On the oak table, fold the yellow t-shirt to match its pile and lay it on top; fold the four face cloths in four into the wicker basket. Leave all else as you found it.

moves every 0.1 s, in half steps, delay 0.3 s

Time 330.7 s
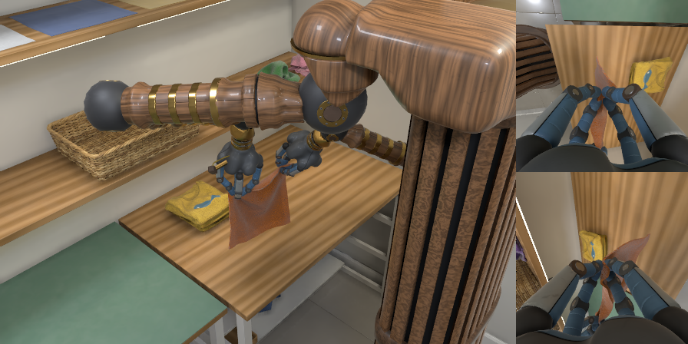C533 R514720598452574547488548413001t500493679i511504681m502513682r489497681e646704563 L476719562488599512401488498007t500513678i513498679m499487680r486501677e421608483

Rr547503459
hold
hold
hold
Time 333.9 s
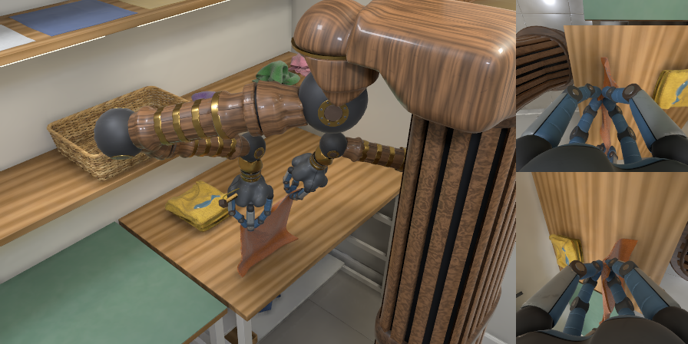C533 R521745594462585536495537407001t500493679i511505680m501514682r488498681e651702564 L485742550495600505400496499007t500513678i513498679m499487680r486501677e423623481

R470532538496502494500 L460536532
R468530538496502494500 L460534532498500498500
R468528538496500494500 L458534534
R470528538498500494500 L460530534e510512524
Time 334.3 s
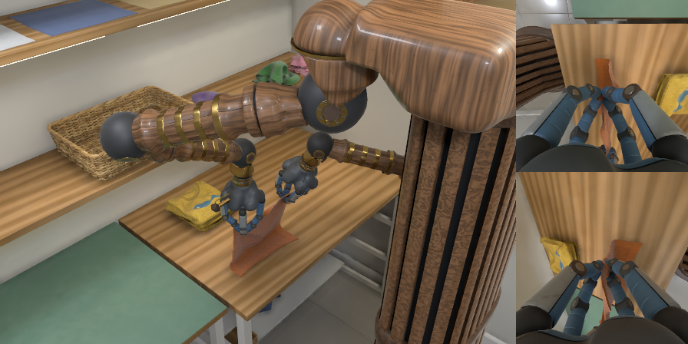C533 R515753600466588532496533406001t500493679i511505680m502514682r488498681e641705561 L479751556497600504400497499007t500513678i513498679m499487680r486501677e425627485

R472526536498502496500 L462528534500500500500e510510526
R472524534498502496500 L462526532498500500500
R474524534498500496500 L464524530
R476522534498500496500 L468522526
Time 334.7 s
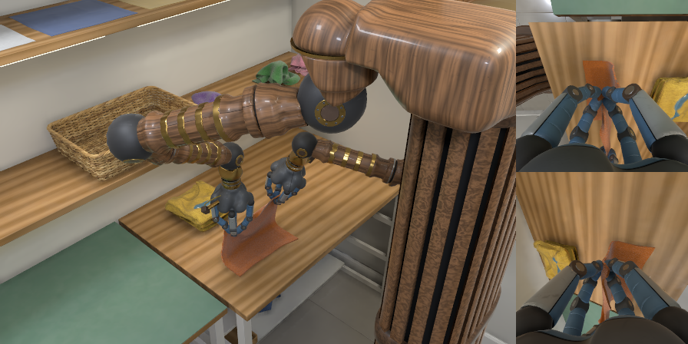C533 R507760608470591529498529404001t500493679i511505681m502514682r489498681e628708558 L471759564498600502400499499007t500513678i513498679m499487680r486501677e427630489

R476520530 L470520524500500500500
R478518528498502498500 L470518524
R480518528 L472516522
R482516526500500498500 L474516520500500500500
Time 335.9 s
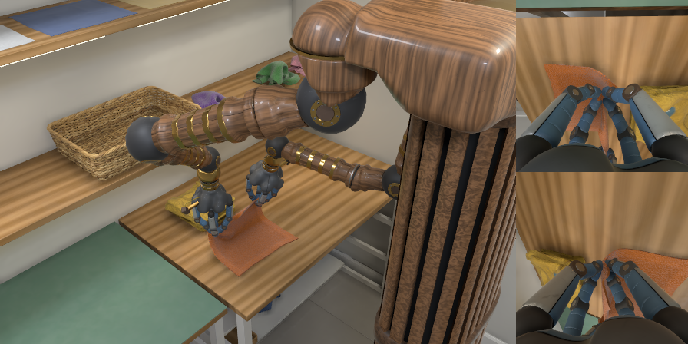C533 R491773624475594524499525403001t500493679i511505681m502514682r489498681e598708552 L454772581501600500400501499007t500513678i513498679m499487680r486501677e434638500

hold
hold
R512500496504500502500 L502498490500500502500
R518500488506500506500 L508500482502500504500
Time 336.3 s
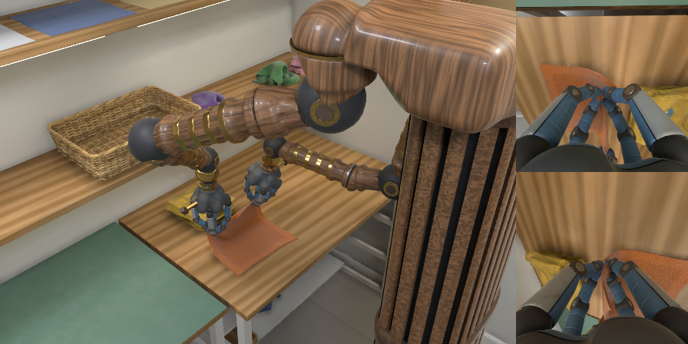C533 R490774624476594524499524403001t500493679i511505681m502514682r489498681e596708551 L453773582501600500400501499007t500513678i513498679m499487680r486501677e434639501

R524498482508500508500 L512500478
R526498478510502510500 L514498474502500504500
R528502478510502512500 L518500470502500504500
R530502476512500512500 L518502468504500504500e494498486
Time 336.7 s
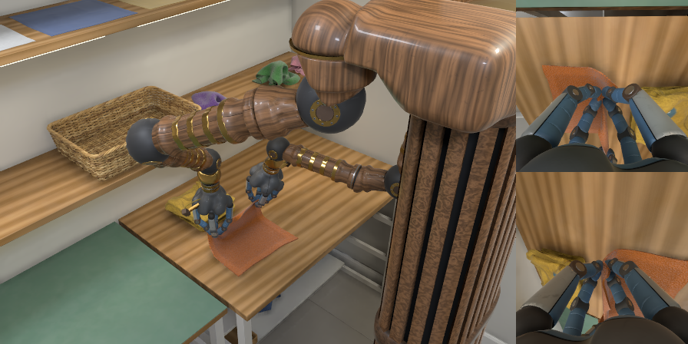C533 R492774622473593526498527404001t500493679i511505681m502514682r489498681e600708552 L454774580500600501400500499007t500513678i513498679m499487680r486501677e434639499

R532502472512500512500e578496526 L518506468504500504500
R534504470512500512500 L520506466502500504500
R536508470514500512500 L522508464502500504500
R538508468514500514500 L522510462504500506500
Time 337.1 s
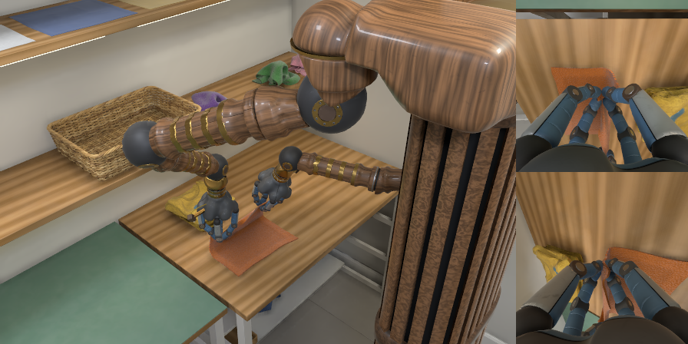C533 R496774616465587534495535406001t500493679i511505681m501514682r488498681e617709555 L459774574497600504400497499007t500513678i513498679m499487680r486501677e432638496

R538512468514500514500 L522512464504498506500
R538514468514500514500 L522514464502498506500
R538516470512500512500 L520518464502500504500
R538518472512500512500 L520518468504500504500
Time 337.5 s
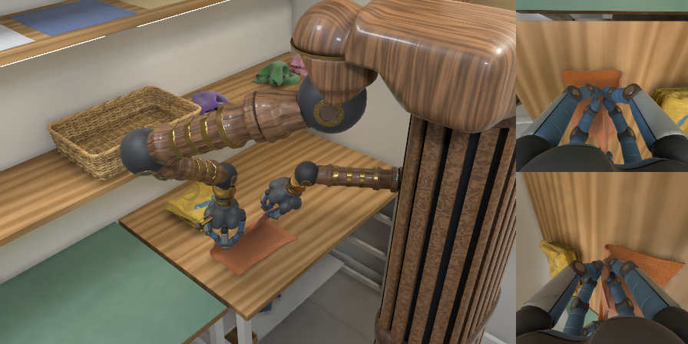C533 R503775609457580542491543410001t500493679i511505680m501514682r488498681e633707560 L464776567494600507400494499007t500513678i513498679m499487680r486501677e431640491

R536520474512500512500 L516518470504500506500
R534520474510500510500 L516518470
R532518476510500508500 L514518472502500504500
R530516480510502508500 L512516474502500504500
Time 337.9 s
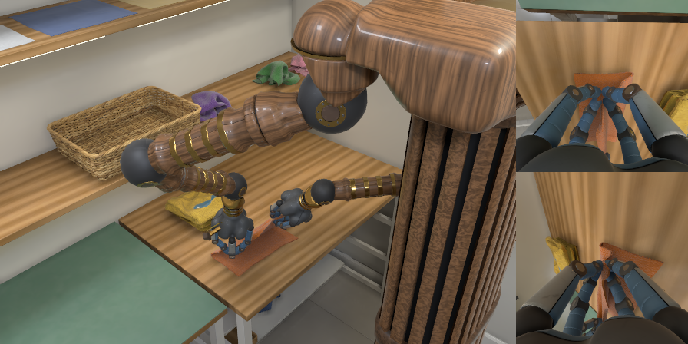C533 R509779602449571549487550414001t500493679i511505680m501514682r488498681e645704562 L469780561492599510400492498007t500513678i513498679m499487680r486501677e432644486

R526514484508502508500 L510514478502500504500e504510494
R522512490506500506500 L506510482
R516508496 L500506488
R510504502502502500500
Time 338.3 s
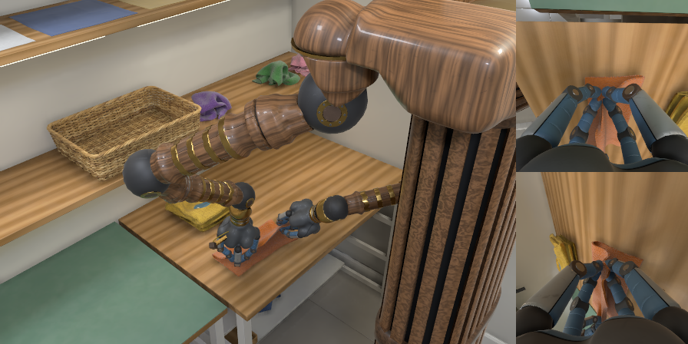C533 R515782596445564553484554418001t500493679i511505680m501514682r488498681e651702561 L473784556490599512401490498007t500513678i513498679m499487680r486501677e433649482

hold
R506498506
hold
R508500504502500500500 L494500496
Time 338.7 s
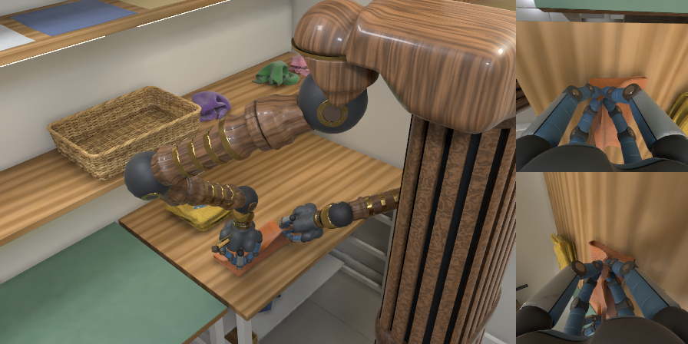C533 R516784594443562554482555419001t500493679i511505680m501514682r488498681e653702560 L475785555489599513401489498007t500513678i513498679m499487680r486501677e434650481

R508504502504500502500 L496504496
R510508498504502502500 L498508498
R510510496504502502500 L500512500
R510512496504500504500 L502512500
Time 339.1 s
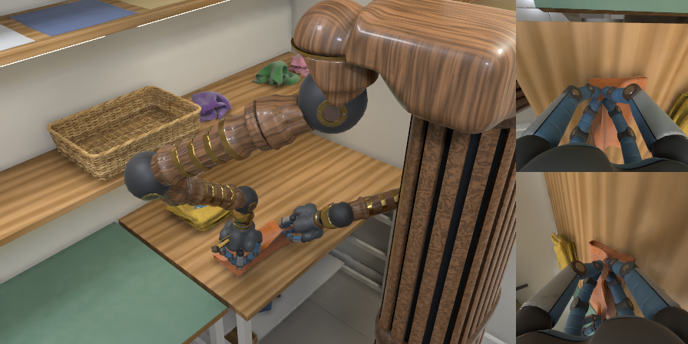C533 R516784594443561554483556419001t500493679i511505680m501514682r488498681e653701560 L475786555489599513401489498007t500513678i513498679m499487680r486501677e434650481

R510510496504500504500 L502510500
R508506496 L500506500500500502500
L498502498
L498500498
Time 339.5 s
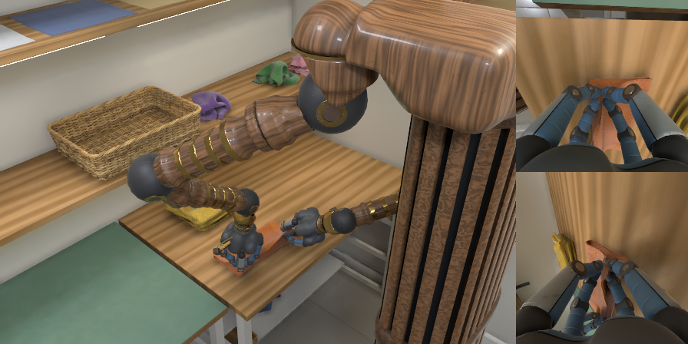C533 R518786593441559556481557420001t500493679i511505680m501513682r488497681e653702559 L475788555489599512401489498007t500513678i513498679m499487680r486501677e435652482

hold
hold
R502498502502502502500t500529478i455496463m499454462r544503463 Lt500473481i460502467m501541466r536499471
Rt500513488i474496479m499472478r526503479 Lt500487490i477502483m501523482r520499485
Rt500493498i500496494m499497493r501503494 Lt500505498i502502496m501498495r497499498
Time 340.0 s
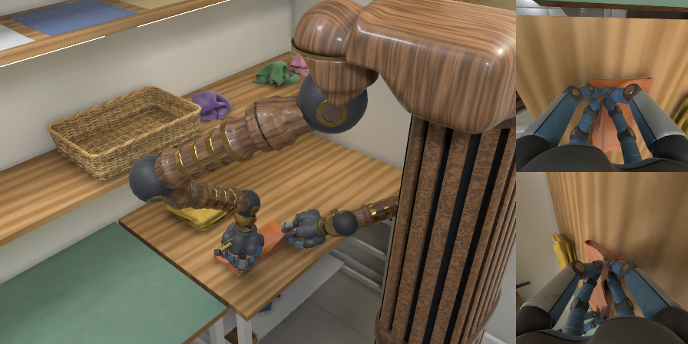C533 R518787592441558556481558421001t500493679i511505680m501513682r488497681e653701559 L476789555488599512401489498007t500513678i513498679m499487680r486501677e436653483

Rt500484501i511496498m499509497r490503498 Lt500513501i513502500m501487500r487499502
Rt500484502i513495500m499510499r488503500 Lt500514502i514502501m501486500r486499503
Rt500486502i512496501m499511500r488503501 Lt500512502i513501502m501486502r488500503
Rt500496500i505499501m500505501r495501501 Lt500503501i505500501m500495501r496500501
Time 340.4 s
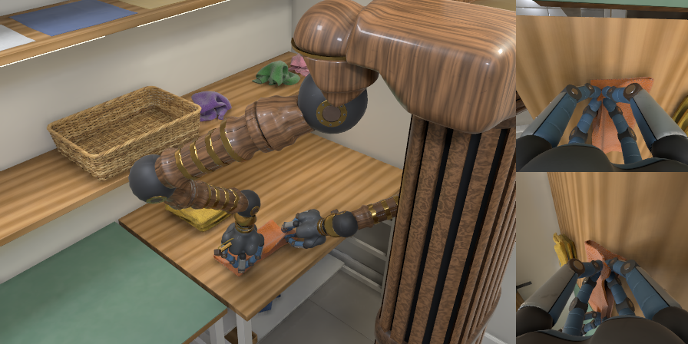C533 R518787592441557557480558421003t500491677i512504679m501514680r487497679e653702559 L476789555488599512401489498010t500514677i515498678m499485679r485501676e436653483

Rt500501500i500500501m500501501 Li500500501m500500501
Rt500503500m500499501r502499500 Lt500497499i496500499m500504499r505500498
Lt500493497i490500496m500510496r511500496
Rm500499500 Lt500492497i489500495m500511495r512500495
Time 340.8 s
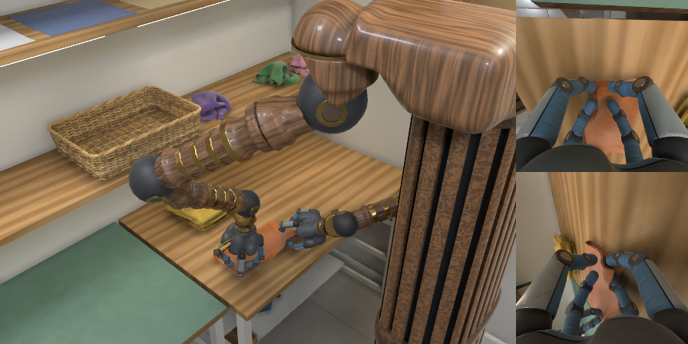C533 R518787593441557557480558421030t500474679i525499678m500524678r475501679e653702559 L475789555488599512401488498038t500529679i528500679m500471679r471500679e436653483

Lt500496498i494500497m500506497r507500497
Lt500499500i499500500m500501500r501500500
Lt500502501i503500502m500497502r497500502
Li504500502m500496502r496500502
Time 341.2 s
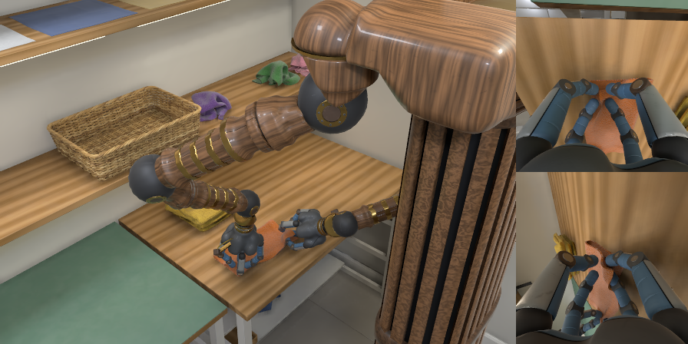C533 R518787593441557557480558421027t500477679i523500679m500523679r477500679e653702559 L475789555488599512401488498023t500522677i520500676m500479676r480500676e436653483

Lt500502501i503500502r497500502
Li502500501m500497501r498500501
Li502500501m500498501r498500501
R504498496t500496500i504500500m500504500r496500500 L502496500t500501501m500498501
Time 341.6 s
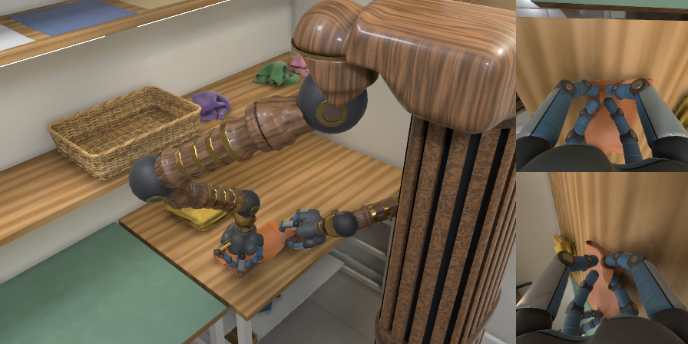C533 R518787593441557557480558421026t500477679i523500679m500523679r477500679e653702559 L475789555488599512401488498025t500522677i521500677m500478677r479500677e436653483

R514490490498500498500t500490500i510500500m500509500r490500500 L502486498t500504501i505500501m500496501r495500501
R524482484496500496500t500489500i511500500m500511500r488500500 L502476496t500509501i509500501m500491501r490500501
R532478480496500494500 L502470494t500510501i511500501m500490501r488500501
R532474480494500494500 L502468494
R528470482492500492500 L500464492
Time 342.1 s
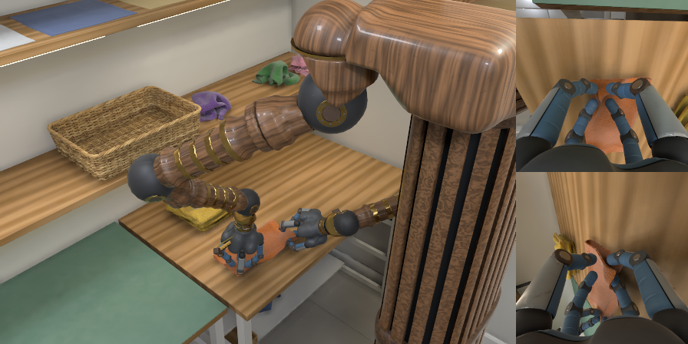C533 R520786591442558557480557421038t500471679i528500679m500528679r472500678e654701559 L475787555488599512401488498031t500525678i525500678m500475678r476500678e435652482

R520468484490500490500e516490518 L494460492m500498500
R514468488488500486500 L490460490
R506466494486500486500 L486462486
R498464500486500484500 L484462484
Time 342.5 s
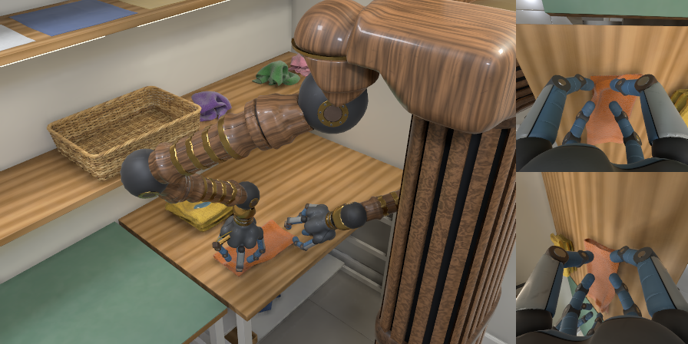C533 R526780587445564553483554418049t500465679i534500679m500534679r465500679e661698560 L475780553488598513401488498049t500534679i534500679m500466679r466500679e432648480

R492464502484500484500 L482462484
R486466504484500482500 L482464482
R484468506484500482500 L480468482
R484470506484500482500 L480472484
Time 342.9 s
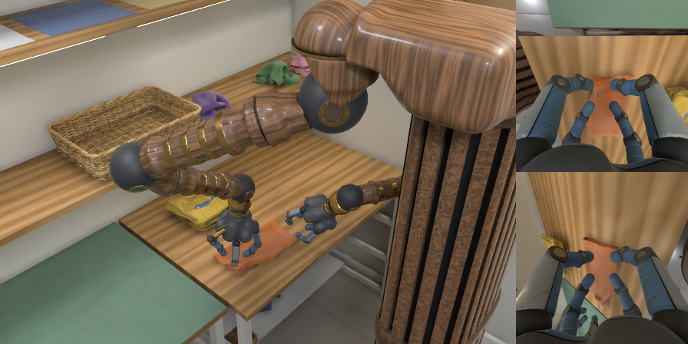C533 R527773586453576546489547412049t500465679i534500679m500534679r465500679e662697564 L472771551488598513401488498049t500534679i535500679m500465679r465500679e429641477

R484474508484502484500 L480474486
R486478508486502486500 L486478488
R488482506490500488500 L488482490
R494490502
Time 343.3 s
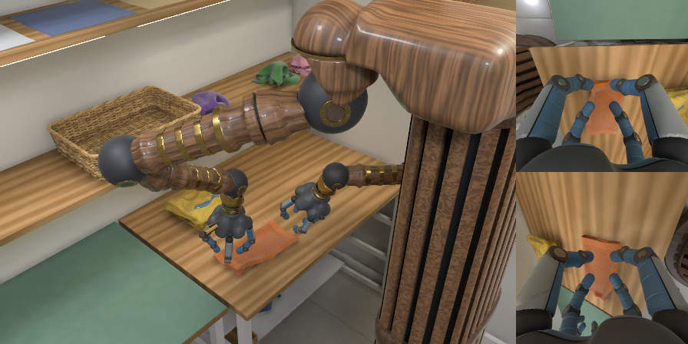C533 R524767587464586535495536407049t500465679i534500679m500534679r465500679e655700564 L467765547488598513401488498049t500534679i535500679m500465679r465500679e425634472

hold
hold
hold
L502498500
